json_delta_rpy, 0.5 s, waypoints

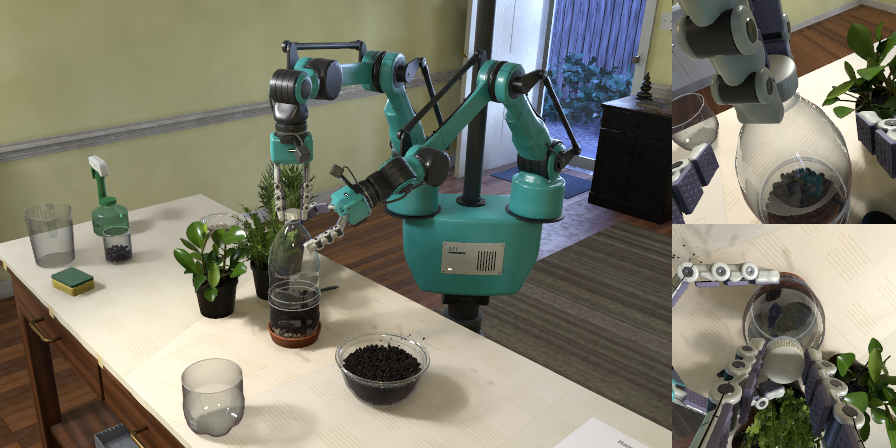R 634 -464 302, 0 0 -100, 19 -98 0, 32. L 632 -456 239, 39 -81 -44, -90 -43 0, 112. Camera 1992 -287 833, -92 -6 -38, -7 100 1

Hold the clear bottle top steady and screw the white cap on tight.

{"right": {"position": {"x": 0.1, "y": -0.7, "z": -0.4}, "rotation": {"roll": -0.1, "pitch": 0.0, "yaw": 0.4}, "grip": 0.43}, "left": {"position": {"x": -34.1, "y": 80.9, "z": 39.6}, "rotation": {"roll": 0.1, "pitch": 0.1, "yaw": 0.2}}}
